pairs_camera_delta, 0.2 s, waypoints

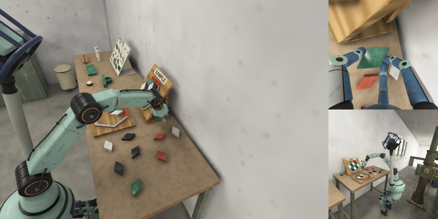R -4 49 1174, 19 45 87, 94 17 -30, 32, tips 0 -52 148, 7 6 147, -9 6 147. Base. Camera 871, 3 -77 -63

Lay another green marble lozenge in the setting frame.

position x=-52 y=+12 z=-24 rotation rx=-9.2 ry=-14.8 rz=-31.7 grip=-15 thumb thumb_x=+0 thumb_y=+10 thumb_z=+0 index index_x=-1 index_y=-6 index_z=-2 middle middle_x=+1 middle_y=-5 middle_z=-2 | base forward=+0 left=+1 turn_left=-0.1
